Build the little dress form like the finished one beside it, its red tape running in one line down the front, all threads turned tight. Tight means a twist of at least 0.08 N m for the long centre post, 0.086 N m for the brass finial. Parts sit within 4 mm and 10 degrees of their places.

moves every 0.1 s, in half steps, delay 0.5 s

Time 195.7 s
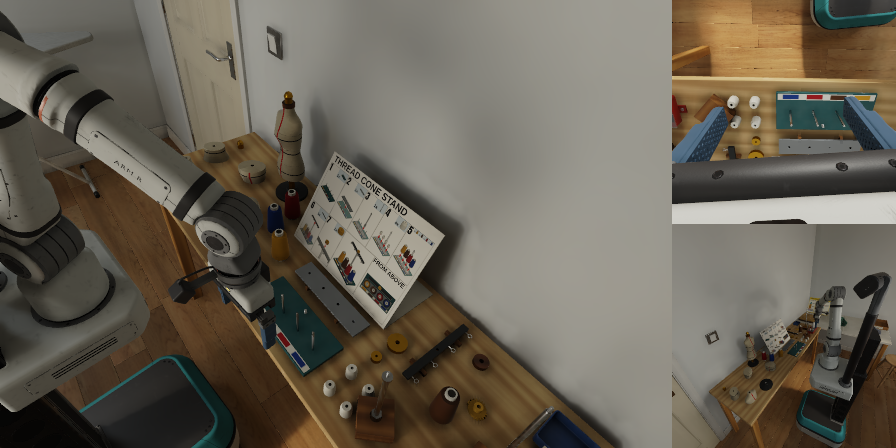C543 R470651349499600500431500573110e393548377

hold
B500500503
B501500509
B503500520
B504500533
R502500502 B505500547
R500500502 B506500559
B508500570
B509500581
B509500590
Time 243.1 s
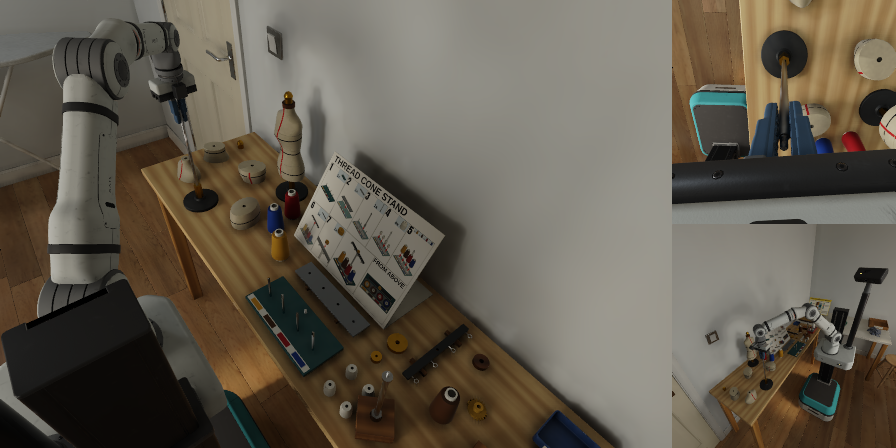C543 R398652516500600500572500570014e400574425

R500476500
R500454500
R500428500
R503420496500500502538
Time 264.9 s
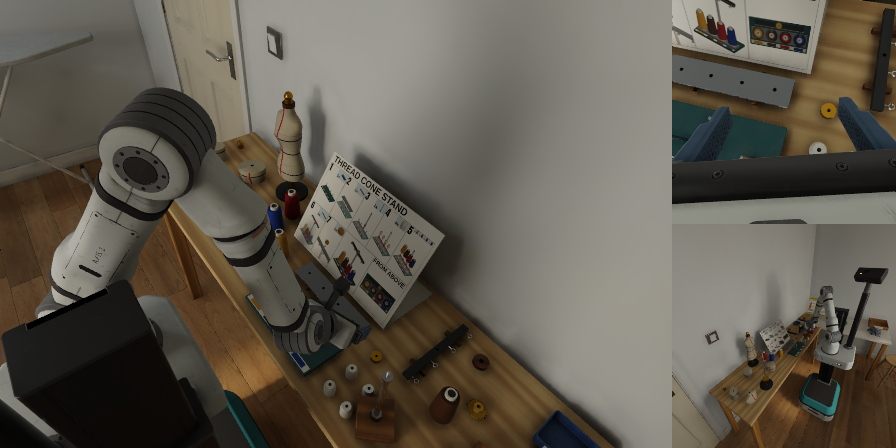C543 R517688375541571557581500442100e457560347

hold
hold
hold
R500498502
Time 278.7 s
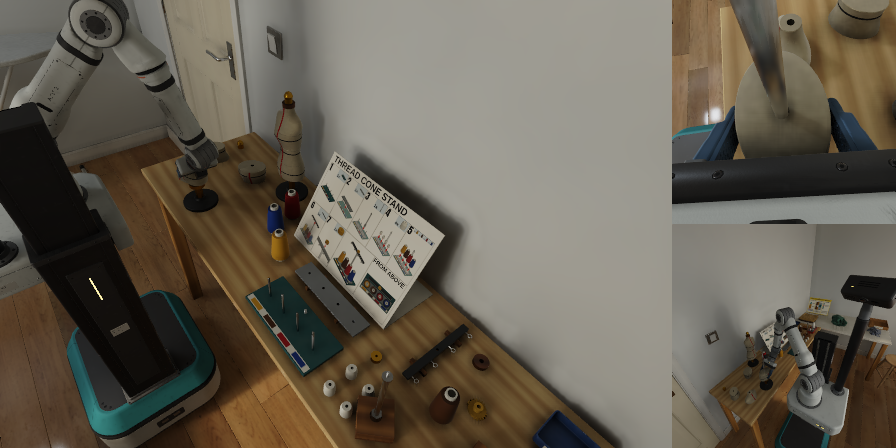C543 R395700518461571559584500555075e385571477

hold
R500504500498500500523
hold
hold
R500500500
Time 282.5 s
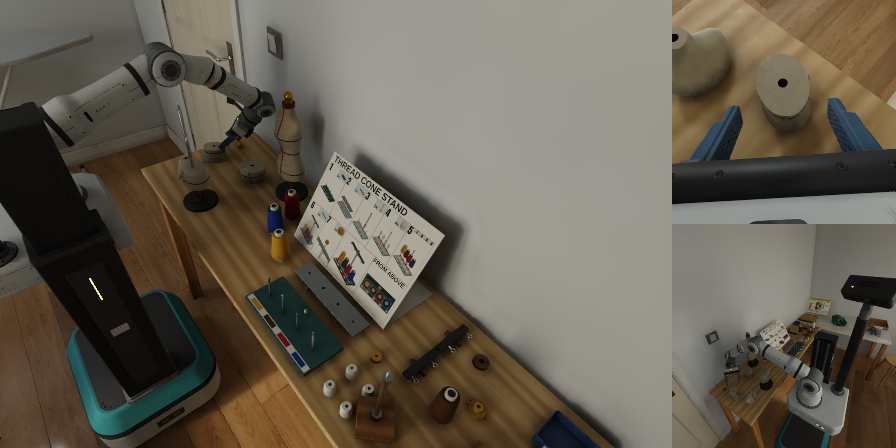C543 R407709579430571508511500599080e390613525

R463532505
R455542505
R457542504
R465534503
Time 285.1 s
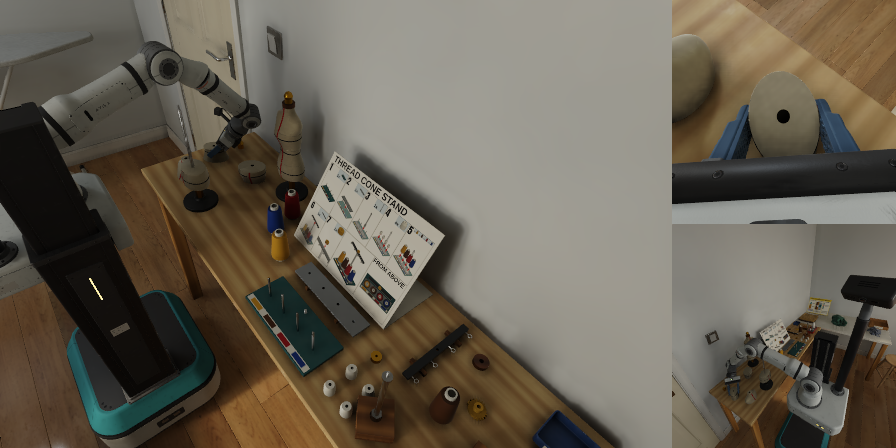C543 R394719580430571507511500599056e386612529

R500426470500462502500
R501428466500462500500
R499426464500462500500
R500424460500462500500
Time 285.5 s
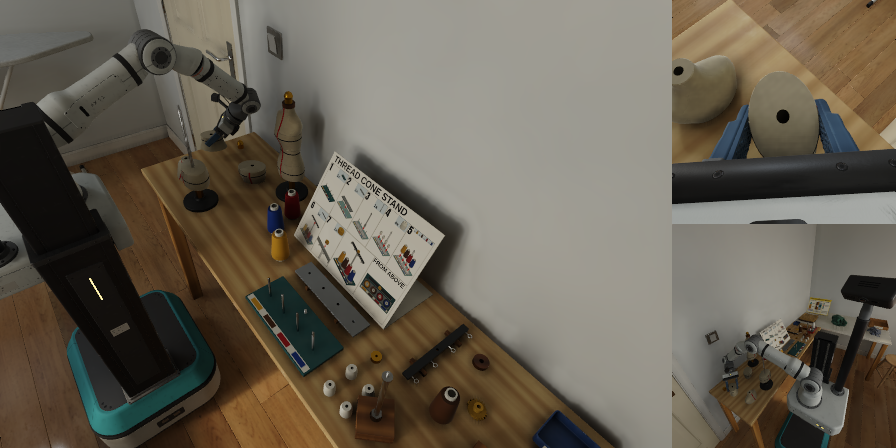C543 R394703578430571497495500600055e382603528

R502424456498462500500
R503422452498462500500
R503420452500462500500
R503422450500462500500
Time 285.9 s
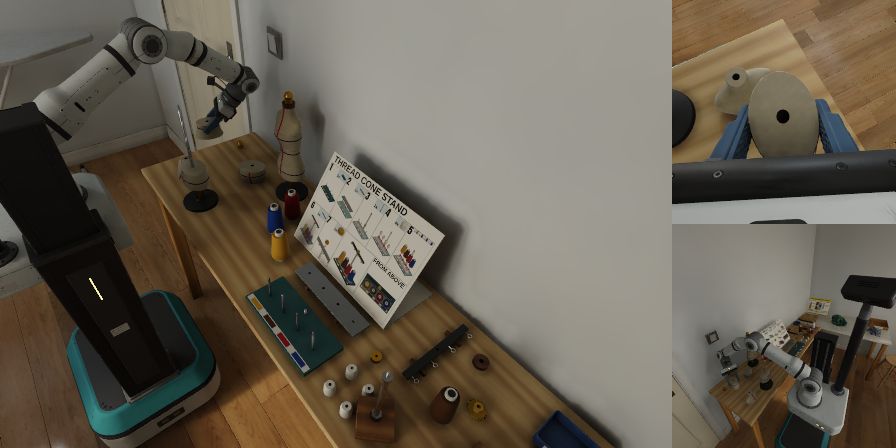C543 R394687572433571477468500595055e378596527

R503426450498462500500
R505430450498462500500
R505434454500462502500
R504438456500462500500
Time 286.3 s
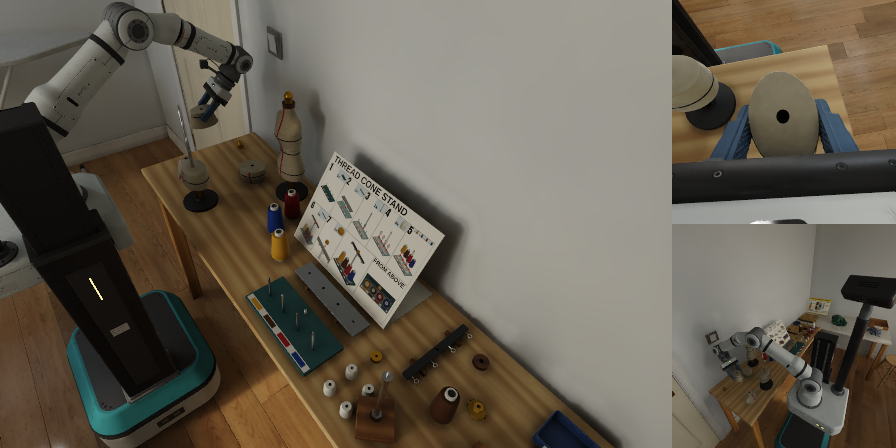C543 R394670562442571460442500582055e372585523

R506444458498462500500
R506450462498464500500
R507456467500464500500
R507460469500462500500
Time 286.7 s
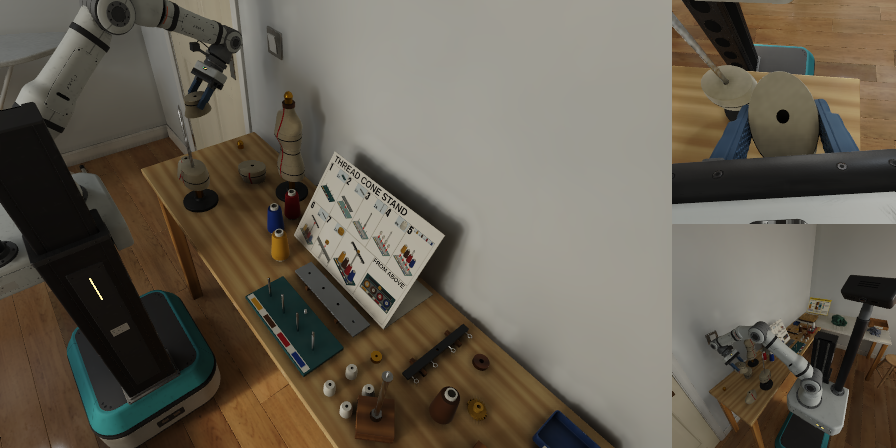C543 R395655551456571445422500562055e365575518

R506464471500462500500
R506468475500462500500
R505470479500462500500
R505472481498462500500
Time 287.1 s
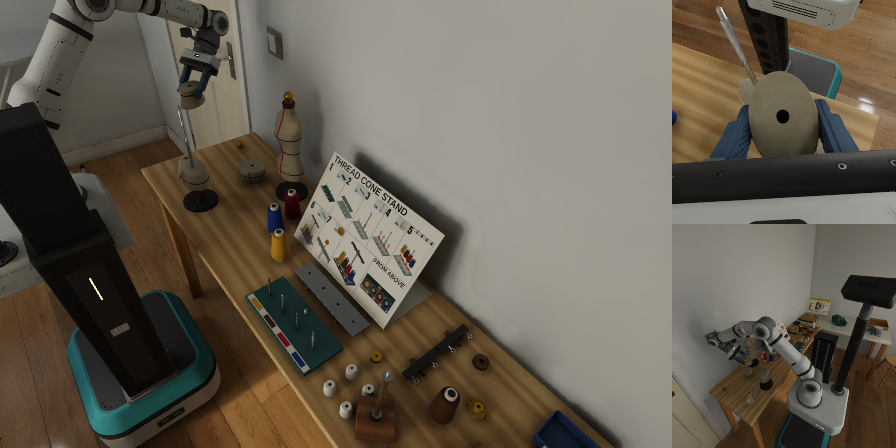C543 R397643543473571435408500539055e357567512

R507476481498462500500
R507480483500464500500
R504482486500464498500
R506484489500462498500
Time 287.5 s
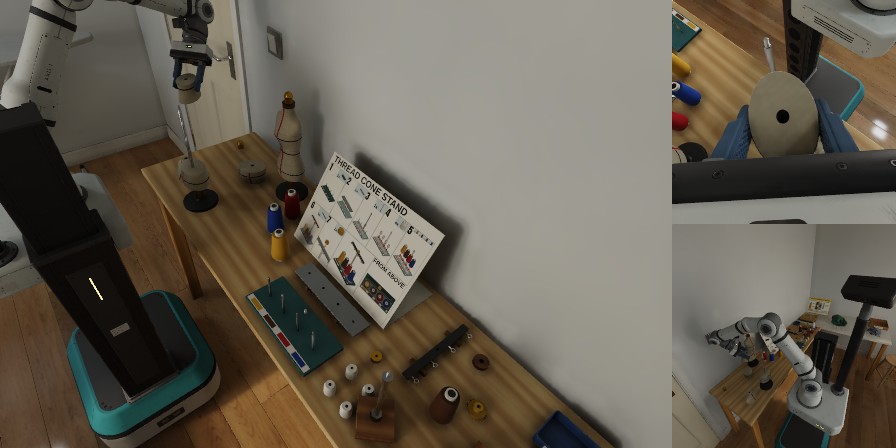C543 R398636537492571430401500511055e350560506

R505486491500464500500
R505490493500470500500
R505494497500474500500
R502496498500482500500
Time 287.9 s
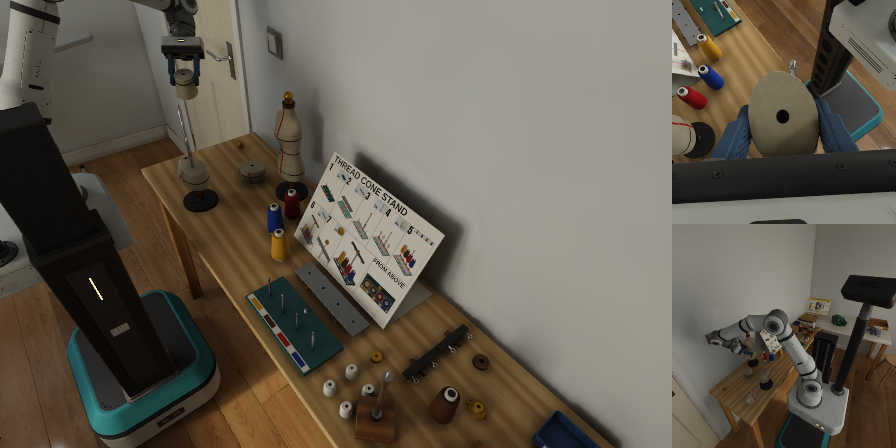C543 R399631533512571430401500483055e343555500

R500498500500490500500
R500498500500494500500
hold
hold
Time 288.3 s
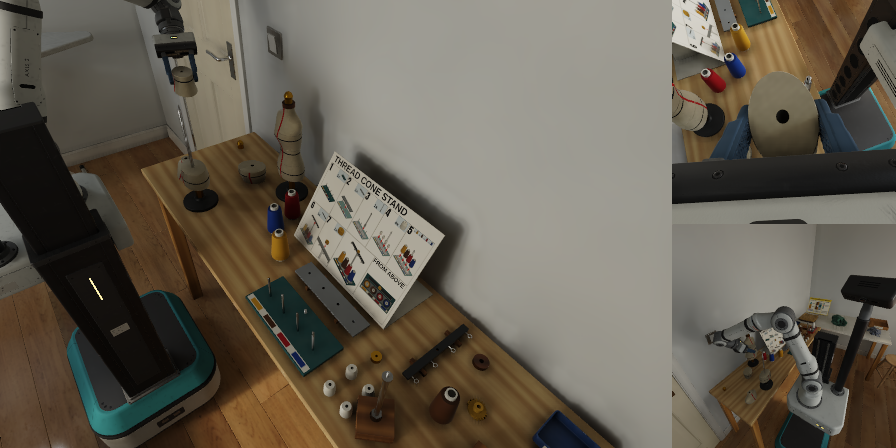C543 R400628531529571435409500459055e338551494

hold
R500500488
R498500471500502500500
R495500449
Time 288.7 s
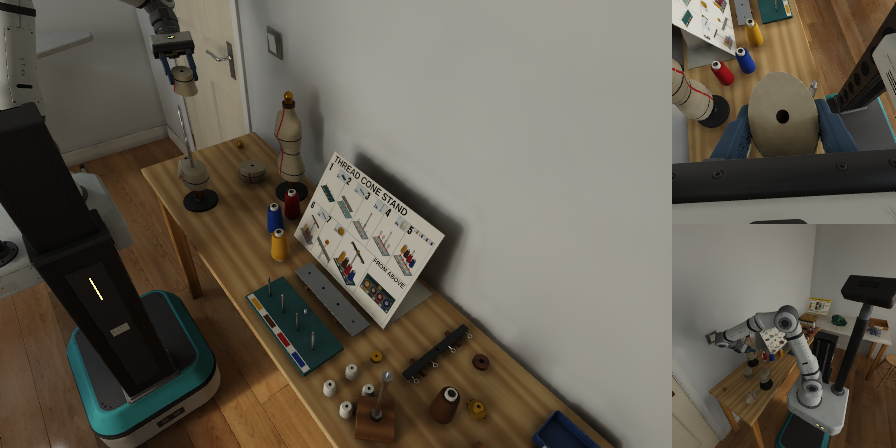C543 R400628531534570438412500452055e337551493

R495500437
R495498437500502500500
R495500449
R497510467
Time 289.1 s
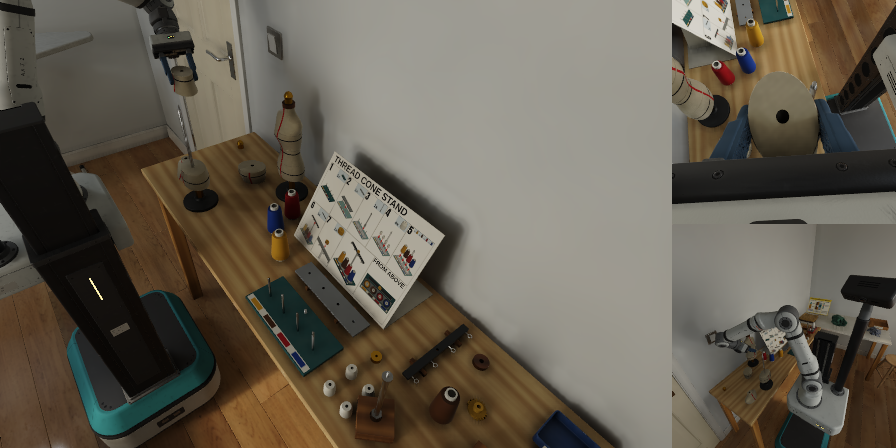C543 R400628529534570438412500452055e336550491

R499520482
R499528494
R500530498
R500526502
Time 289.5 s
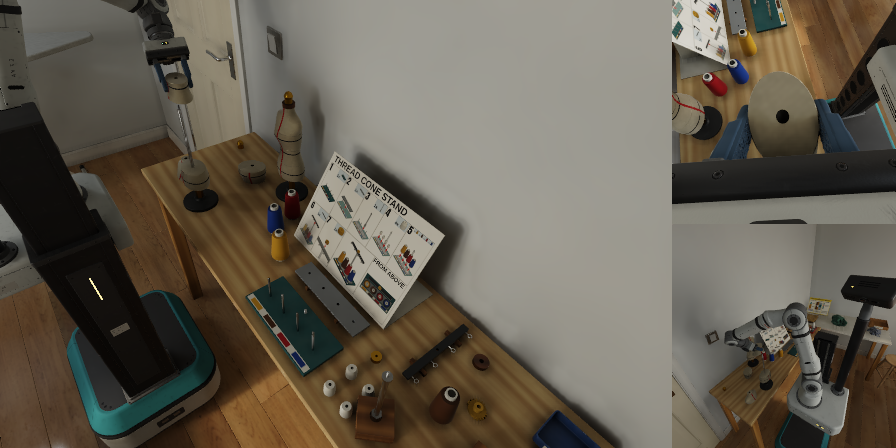C543 R399628516533571438412500453055e332547482

R500520500
R498512500
hold
R500500500
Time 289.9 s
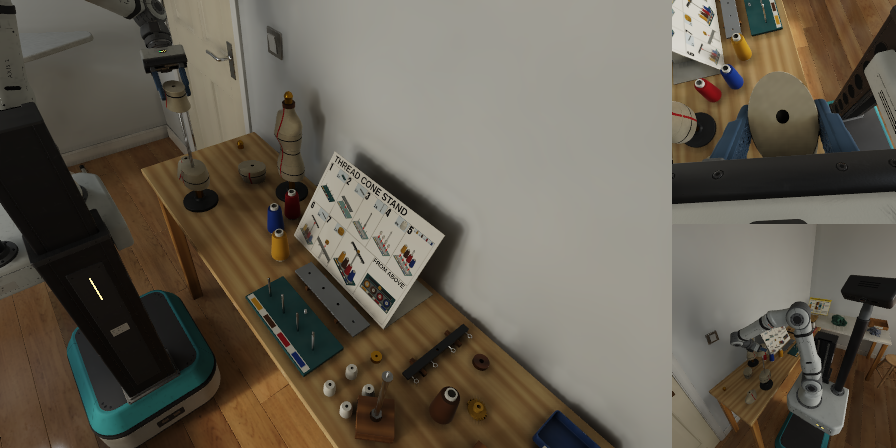C543 R399633513533570437412500453055e333547483

hold
R500502500
R500512500500500500496
R500526500
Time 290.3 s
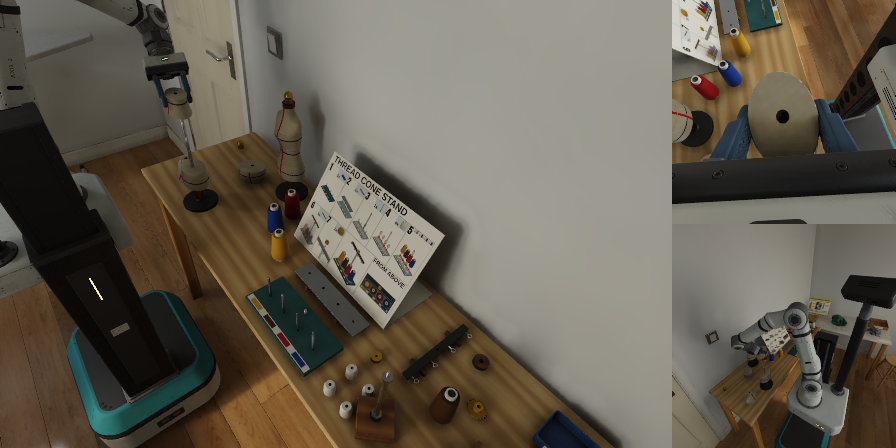C543 R399636513533571437412500453056e333548484

R500550500
R500574500500500500505
R500590500
R500596500502500500505
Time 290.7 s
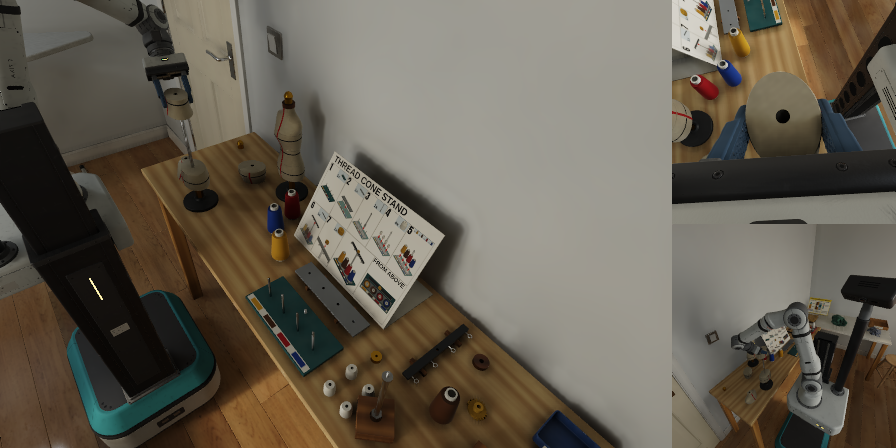C543 R399637513533571437412500453059e334548484

R500598500502500500500
R500598500
R502592500500500500505
R500580500
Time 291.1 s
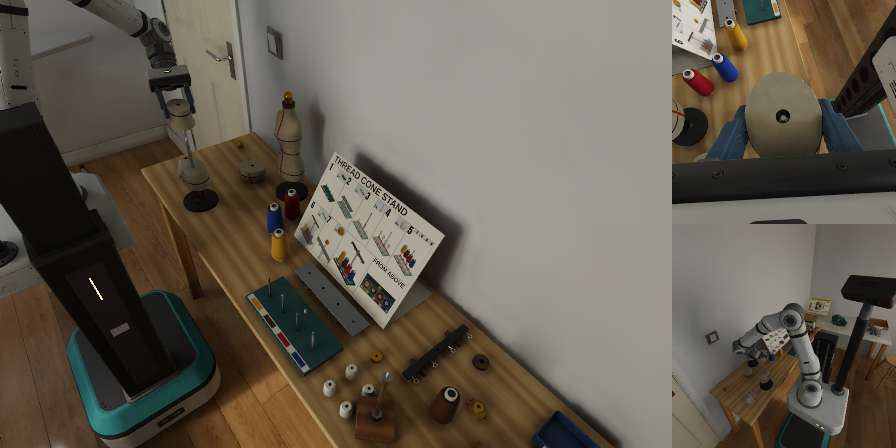C543 R399649513533570437412500453061e339551491

R500562500
R500546500
R500530500
R500518500
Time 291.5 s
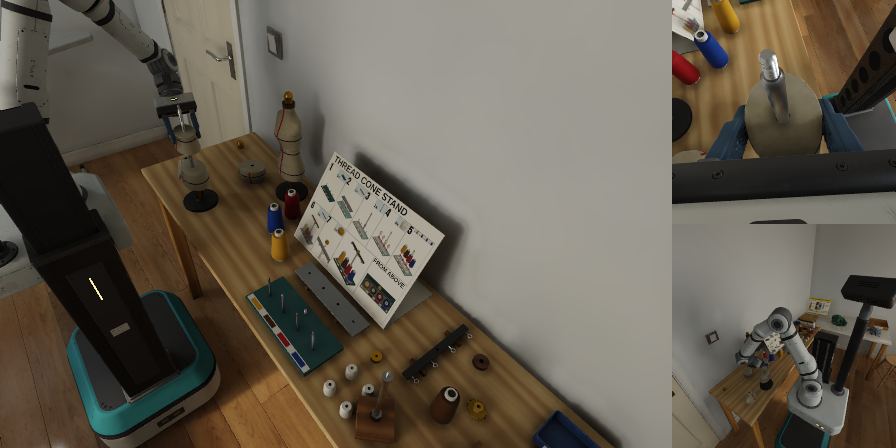C543 R399671513533570437412500453061e347558503

R500510500
R500506500502500502505
hold
hold
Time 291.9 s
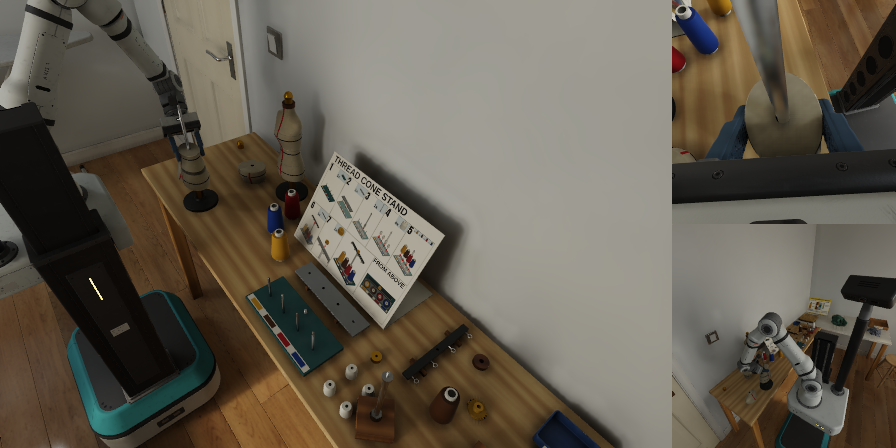C543 R399683513533571437411500454061e351563510

hold
hold
R500500500500500500516
hold
